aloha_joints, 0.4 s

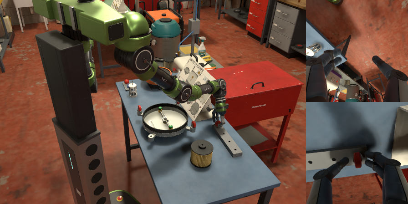R joints 1 39 40 -33 -97 -61, 650 -285 62, 3 4 -100, 48 88 5, 38, tips 0 -28 146, 12 27 147, -12 26 146. L joints 54 9 123 -31 -100 -131, 300 609 270, 13 8 -99, -42 91 2, 74, tips 0 46 146, 12 -45 147, -12 -45 146. Torso joints 776. Base. Camera -536 -1009 1099, 56 62 -55, 73 -68 -2
[0.951, 0.149, 2.144, -0.549, -1.743, -2.286, 0.59, 0.000, 0.046, 0.146, 0.012, -0.045, 0.147, -0.012, -0.045, 0.146, 0.019, 0.679, 0.706, -0.576, -1.692, -1.071, 0.30, 0.000, -0.028, 0.146, 0.012, 0.027, 0.147, -0.012, 0.026, 0.146, 0.776, 0.000, 0.000, 0.000]

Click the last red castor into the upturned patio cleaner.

[0.950, 0.149, 2.144, -0.549, -1.743, -2.286, 0.59, 0.000, 0.046, 0.145, 0.012, -0.046, 0.147, -0.012, -0.045, 0.146, 0.023, 0.692, 0.684, -0.569, -1.683, -1.072, 0.21, 0.000, -0.022, 0.146, 0.012, 0.021, 0.147, -0.012, 0.022, 0.147, 0.776, 0.000, 0.000, 0.000]
